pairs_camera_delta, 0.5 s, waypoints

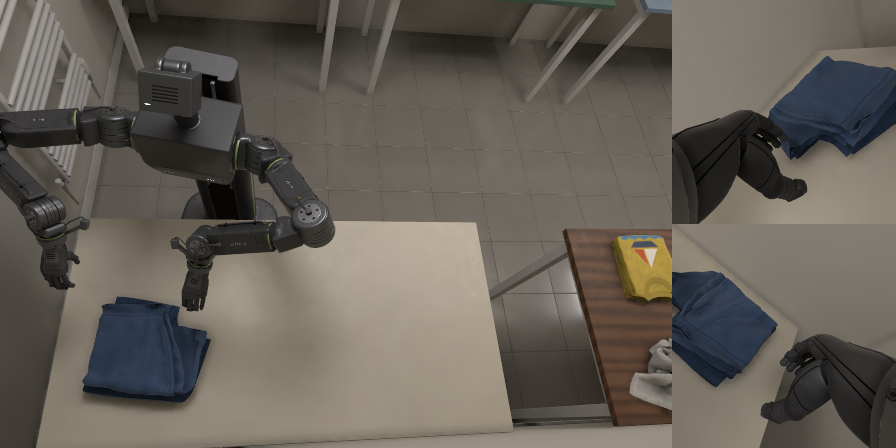R -708 132 1226, -7 41 91, -2 91 -41, 52, tips 13 7 105, 17 72 106, 4 72 105, -11 72 102, -23 74 91. L -402 197 1279, -18 40 90, 19 -89 43, 53, tips 12 -6 104, 17 -72 105, 3 -72 105, -11 -73 102, -23 -74 92. Base. Camera 1445, 12 -40 -91

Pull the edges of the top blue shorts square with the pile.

R: position x=+0 y=+0 z=+0 grip=+1 thumb thumb_x=+0 thumb_y=+0 thumb_z=+0 index index_x=+0 index_y=+0 index_z=+0 middle middle_x=+0 middle_y=+0 middle_z=+0 little little_x=+0 little_y=+0 little_z=+0 | L: position x=+35 y=+1 z=-2 rotation rx=+0.2 ry=+0.5 rz=+0.4 grip=+1 thumb thumb_x=+0 thumb_y=+0 thumb_z=+0 index index_x=+0 index_y=+0 index_z=+0 middle middle_x=+0 middle_y=+0 middle_z=+0 ring ring_x=+0 ring_y=+0 ring_z=+0 little little_x=+0 little_y=+0 little_z=+0 | base forward=+0 left=+0 turn_left=+0.0
